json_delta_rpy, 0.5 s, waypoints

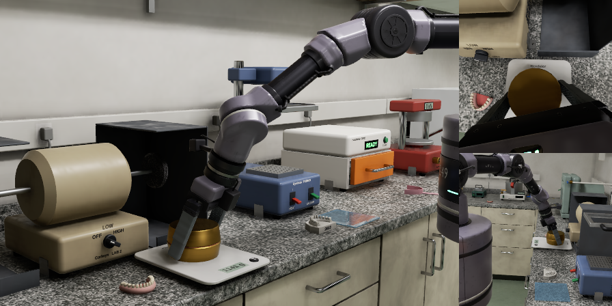R 713 131 42, 35 -20 -91, -49 -87 0, 110. Camera 674 1164 365, -3 -99 -14, -100 3 1

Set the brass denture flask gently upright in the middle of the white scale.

{"arm": {"position": {"x": -5.8, "y": 3.0, "z": 14.2}, "rotation": {"roll": 0.1, "pitch": -0.1, "yaw": 0.0}}}
